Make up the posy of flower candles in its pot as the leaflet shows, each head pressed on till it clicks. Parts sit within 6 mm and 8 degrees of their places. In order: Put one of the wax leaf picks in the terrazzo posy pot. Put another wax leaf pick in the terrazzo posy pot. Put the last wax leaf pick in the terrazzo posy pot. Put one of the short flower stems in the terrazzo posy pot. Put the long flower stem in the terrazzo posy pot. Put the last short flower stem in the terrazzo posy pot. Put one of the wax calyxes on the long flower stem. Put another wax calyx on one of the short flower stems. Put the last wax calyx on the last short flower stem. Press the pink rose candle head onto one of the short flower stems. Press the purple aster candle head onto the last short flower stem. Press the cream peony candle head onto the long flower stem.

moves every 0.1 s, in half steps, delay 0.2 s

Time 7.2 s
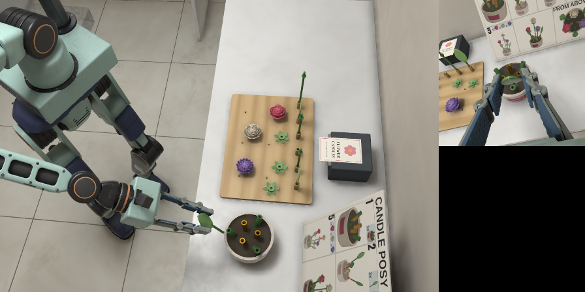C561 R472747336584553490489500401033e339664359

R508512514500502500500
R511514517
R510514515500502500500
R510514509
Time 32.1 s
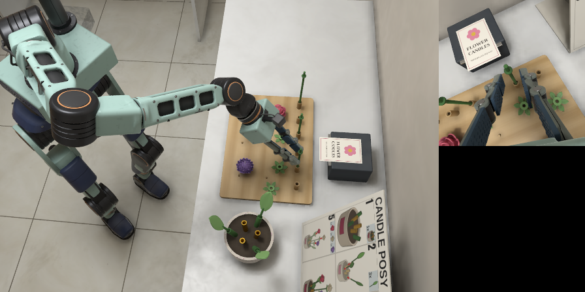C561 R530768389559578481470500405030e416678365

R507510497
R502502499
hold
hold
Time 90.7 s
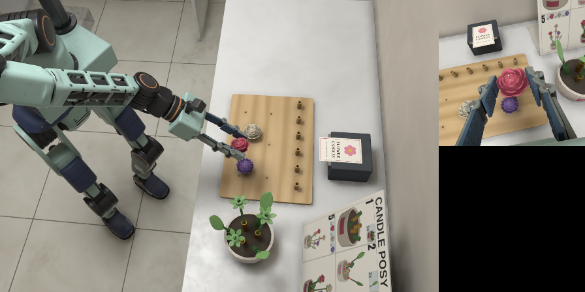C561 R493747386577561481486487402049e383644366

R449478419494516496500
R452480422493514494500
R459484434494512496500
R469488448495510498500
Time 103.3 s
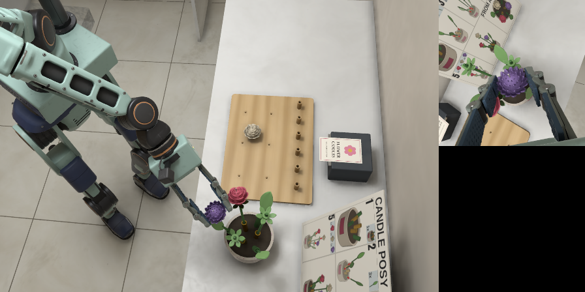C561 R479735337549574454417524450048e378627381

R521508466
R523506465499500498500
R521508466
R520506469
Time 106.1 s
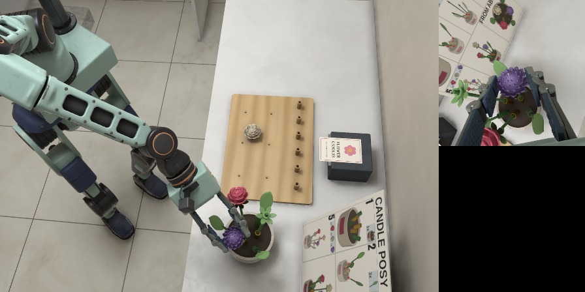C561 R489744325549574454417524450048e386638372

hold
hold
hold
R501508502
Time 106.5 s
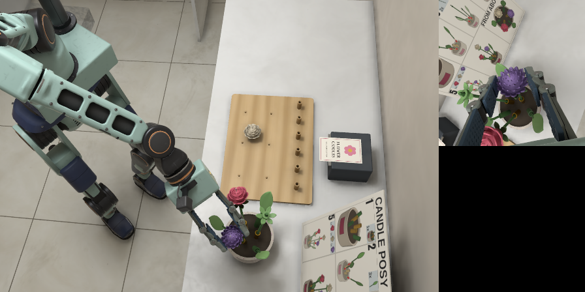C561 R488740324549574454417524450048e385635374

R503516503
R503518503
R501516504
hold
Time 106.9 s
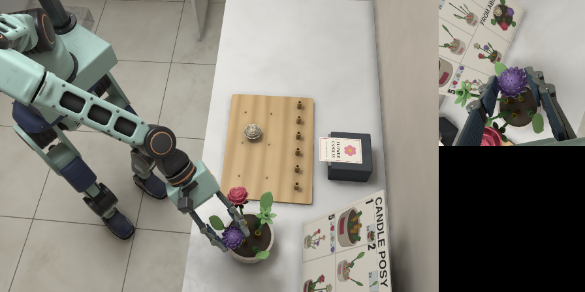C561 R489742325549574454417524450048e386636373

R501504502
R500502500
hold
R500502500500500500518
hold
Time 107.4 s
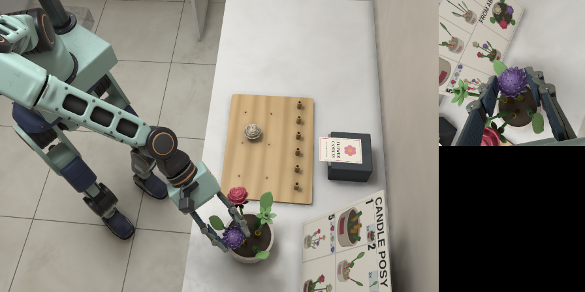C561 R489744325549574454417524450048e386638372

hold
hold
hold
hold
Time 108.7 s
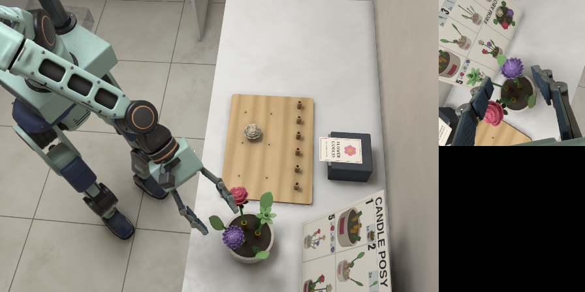C561 R480731334550573454417524449070e378624384

R526524599492480501500
R529532601492478501500
R530536600493478503500
R527542597493478503500
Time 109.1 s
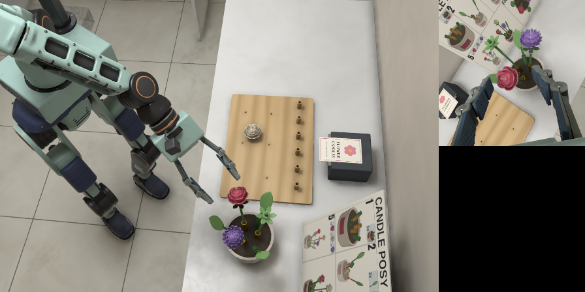C561 R482731352554572457424521439070e379623386

R524548596493478503500
R521552593493480503500
R521556593493480503500
R520558591493480503500
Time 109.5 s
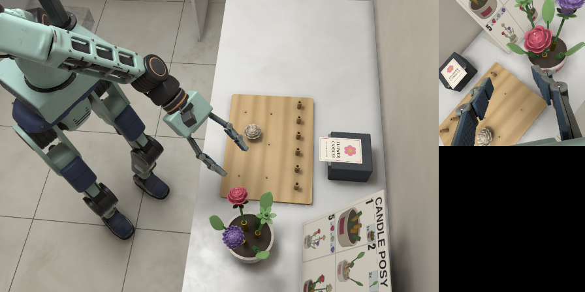C561 R489741376560570462436515425070e388629381

R518560590493480503500
R516562586493480505500
R518562585493480505500
R518560583493482503500
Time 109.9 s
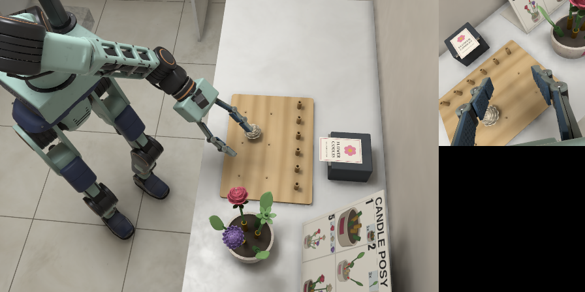C561 R493753395564569467447508415070e404640377

R516558580493482503500
R511550567495484504500
R510538552497488503500
R505520528
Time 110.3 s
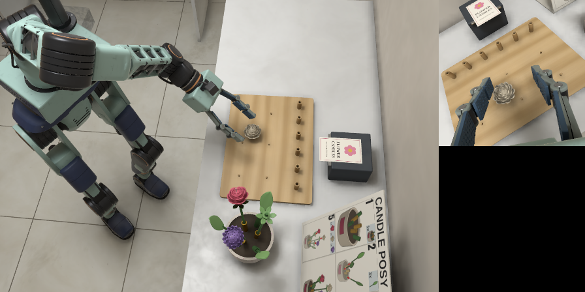C561 R496766414567569472460502408070e421653380

R502506510
hold
hold
R506512498
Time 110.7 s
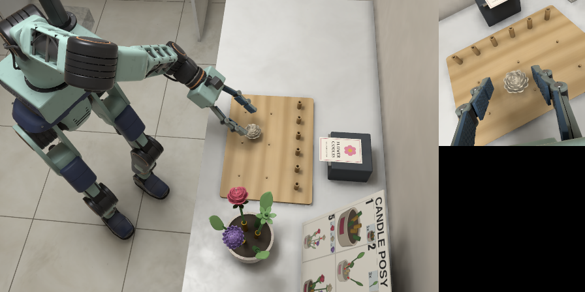C561 R498772421567570474465500407070e427659383

R509526494
R512538493
R512540493
R513536495
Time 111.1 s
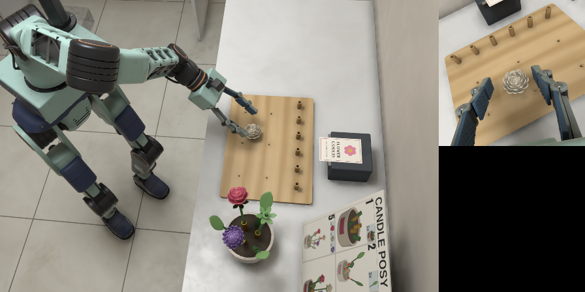C561 R499774420567570474465500406070e428661382

R511528496
R507522497
R506520498
R504512499
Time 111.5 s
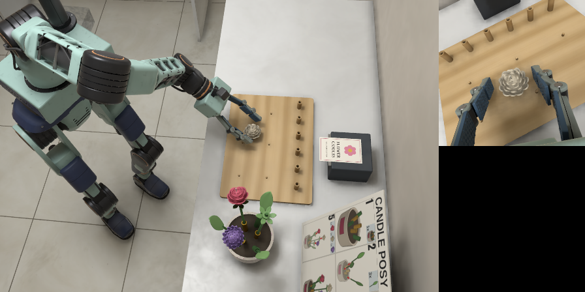C561 R501782419567570474465500406070e431668382

hold
hold
R500500500500500500460
R500500500500500500460
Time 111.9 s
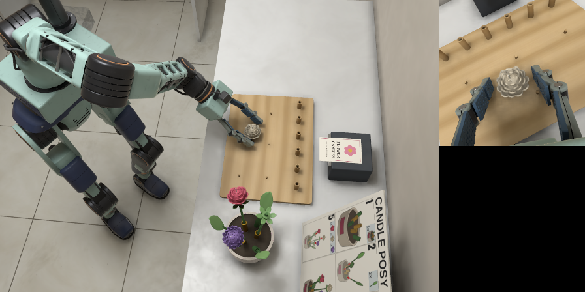C561 R502785419567570475465500406070e432671382

R500500500500500500460
R500500500500500500460
R500500500500500500460
R500500500500500500490
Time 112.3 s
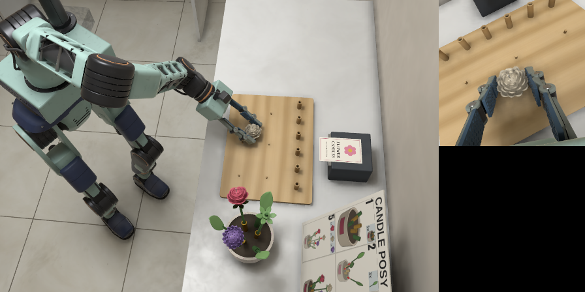C561 R502785419567570475465500406048e432671382

R500496500500500500490
R500480500500500500490
R499462498
R499444487
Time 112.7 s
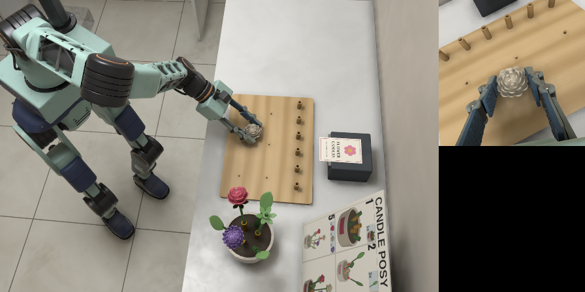C561 R502785419567570474465500406048e432670382

R501434474499504503500
R501428452500506504500
R502426433499508503500
R499426421501510502500
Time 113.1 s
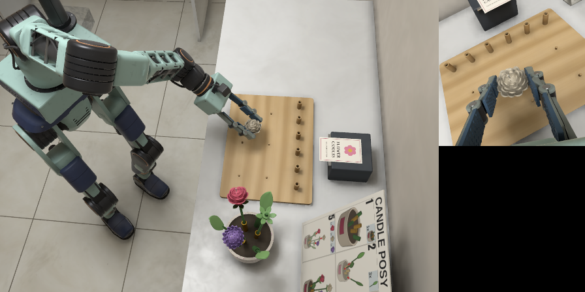C561 R502772415566570473463499407048e427660382

R499428421501512504500
R500430418500512504500
R500432418499510503500
R497434415499510503500
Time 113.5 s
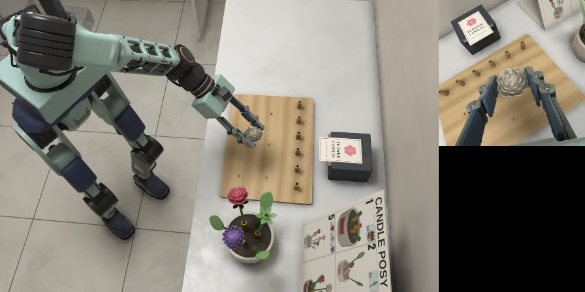C561 R502756398562572469456499410048e413643382

R494434414500512504500e449452522
R492438413500512504500e456458524
R491442411500510504500
R488446408500510504500
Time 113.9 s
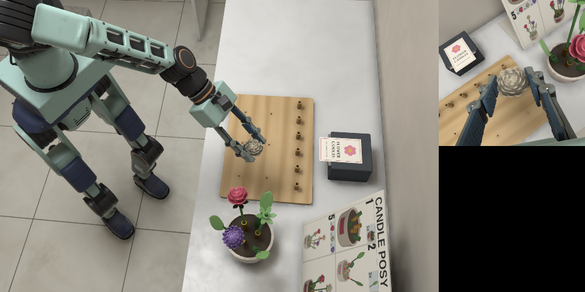C561 R502743382558574464450497413048e401630387

R485446407500512504500
R486450409500510504500
R485454413498510505500e475498491
R489464427499508503500e478504483
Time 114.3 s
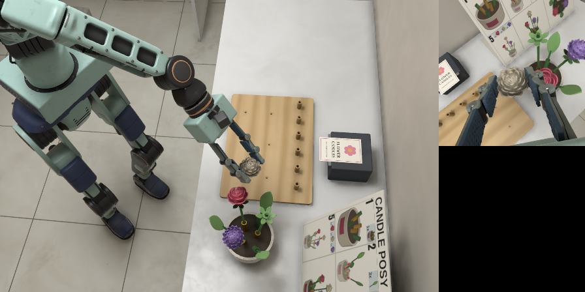C561 R499730360551576460443495418048e394623392

R489476444499506503500
R495486470
hold
hold
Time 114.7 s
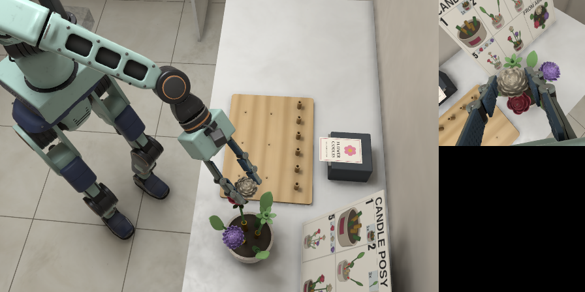C561 R497723345547577457439494421048e389623389

hold
R510504492
R521506483
R529510476
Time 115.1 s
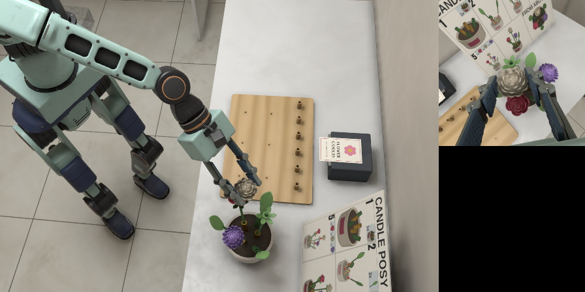C561 R497723345547577457439493421048e389623389

R532508472
R533508474
R531508475
R527508476
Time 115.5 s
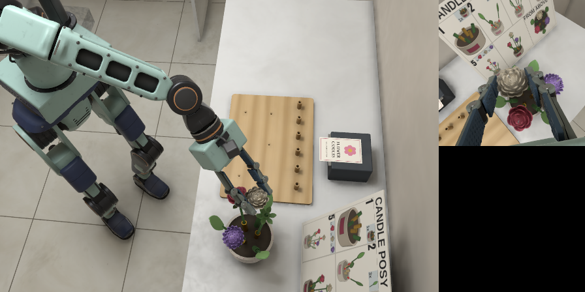C561 R503725340547577457439493421048e393628384

R524506480
R515508488
R503508497
R498510501
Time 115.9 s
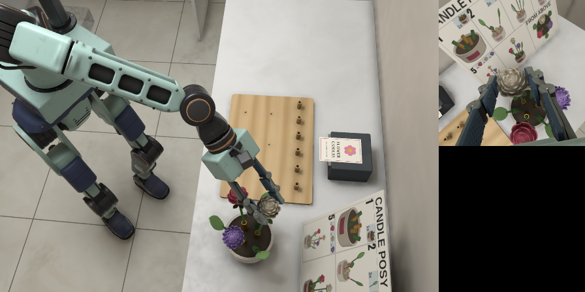C561 R509727335547577457439493421048e398634380

R498510501
R498514501
R498516501
R498514501
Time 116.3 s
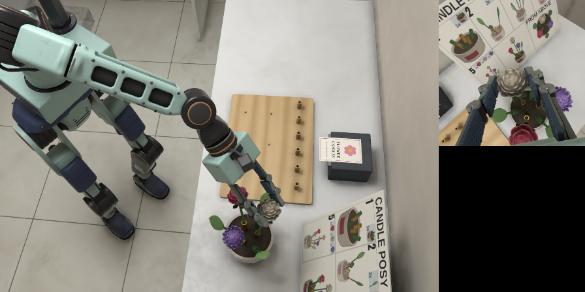C561 R509729335547577457439493421048e399634380

R498512501
R498506501
hold
R499506498
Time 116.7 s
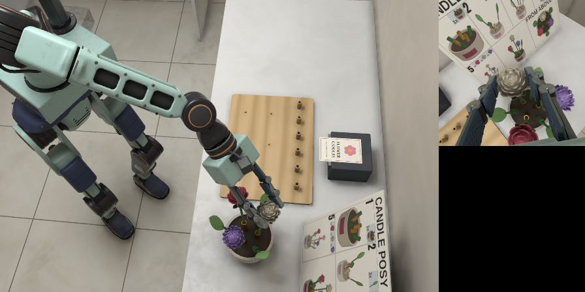C561 R509732335547577457439493421048e399635380

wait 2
R499514498
R497522499
R496528500
R493534498
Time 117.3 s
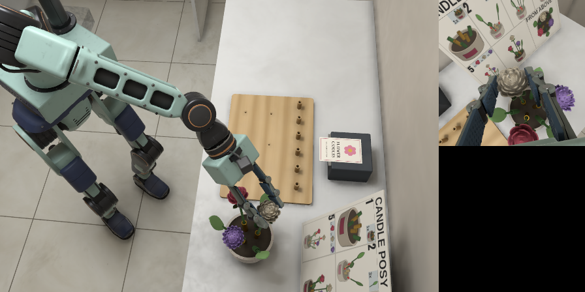C561 R509732335548577457439493421048e400635380

hold
R496530500
R497518499
R499504498
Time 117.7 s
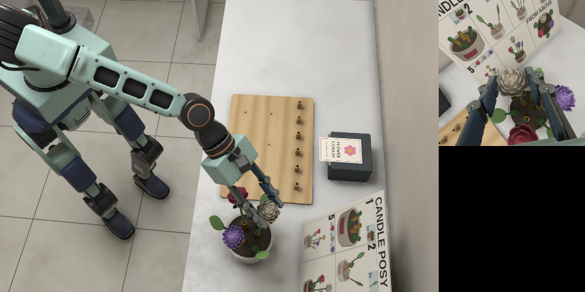C561 R509732336549575456439493421048e400635380

R499494498
R501484497
R502476499
R502480499
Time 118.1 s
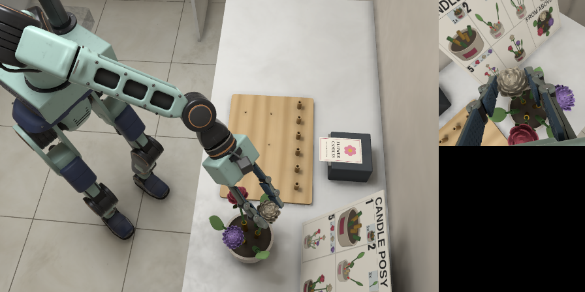C561 R509731335547577457439493421048e399635380

R500490500
hold
hold
hold
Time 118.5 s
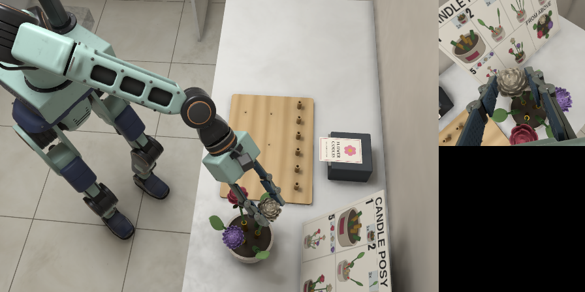C561 R509728335547577457439493421048e399634380

R500510500501500502500
R498518501
R496520500
R496516501
R498510501
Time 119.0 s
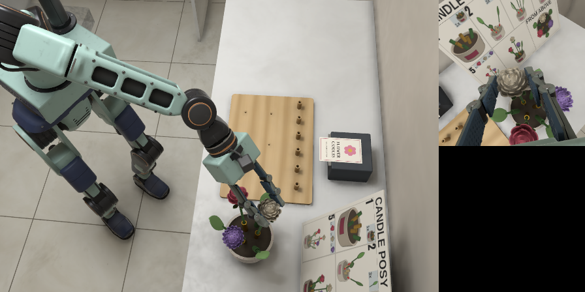C561 R509730335547577457439493421048e399635380

hold
hold
hold
R499502498500500500518
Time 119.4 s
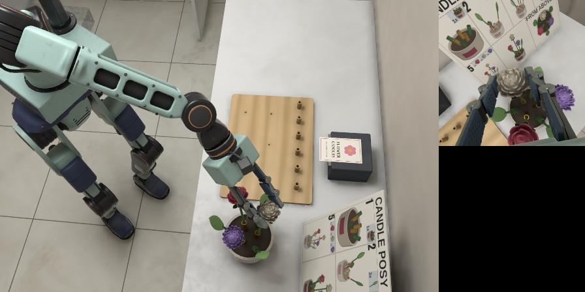C561 R509732335547577457439493421048e400635380

hold
hold
hold
R501498502
hold
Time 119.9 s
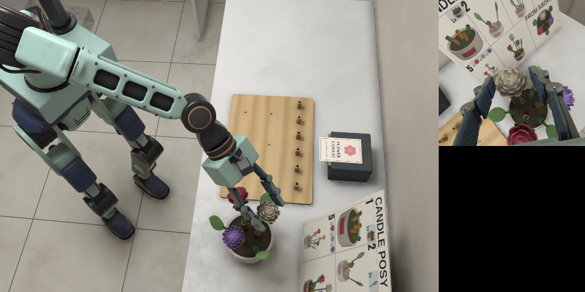C561 R508732335547577457439493421066e400635380

R495492504
R487478511
R478464520
R474456527
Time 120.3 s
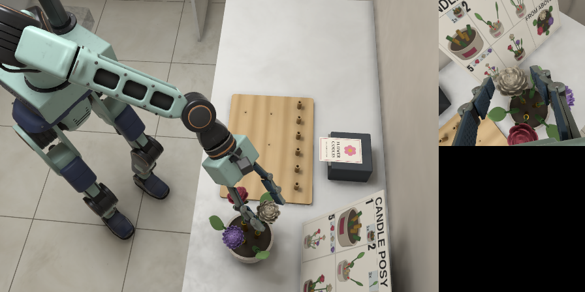C561 R508732335547577457439493421066e399635380

R472448526
R473442525e463466525
R475438523e462470523
R478434520
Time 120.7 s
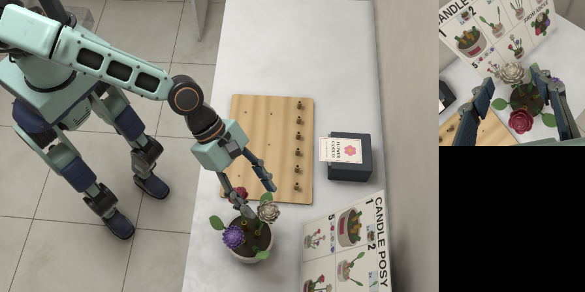C561 R503722340547577457439493421066e393627386

R482436515
R486442514
R493460509
R497482503
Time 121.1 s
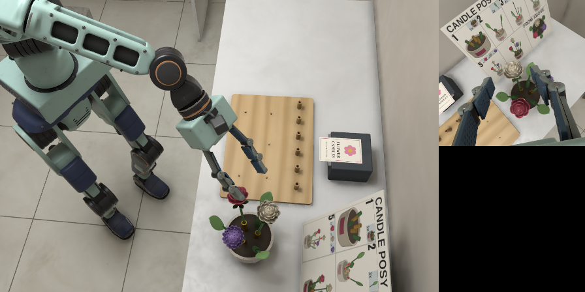C561 R498708345547577457439494421066e385620391

hold
hold
hold
hold
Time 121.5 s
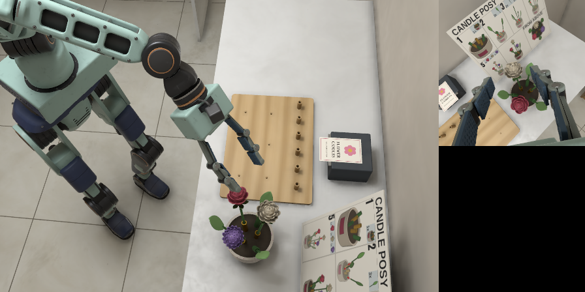C561 R497703346547577457439494421066e383618393

hold
hold
hold
hold
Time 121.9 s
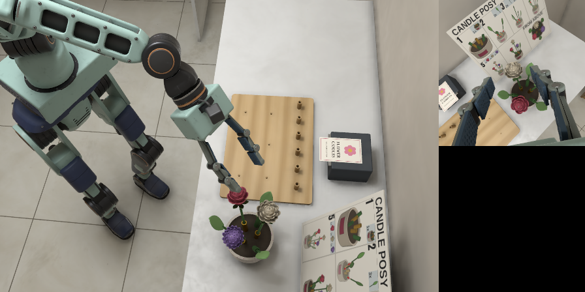C561 R497703346547577457439494421066e383619393

hold
hold
hold
hold
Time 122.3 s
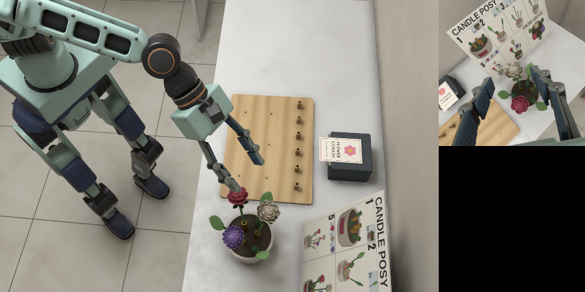C561 R497703346547577457439494421066e383619393

done
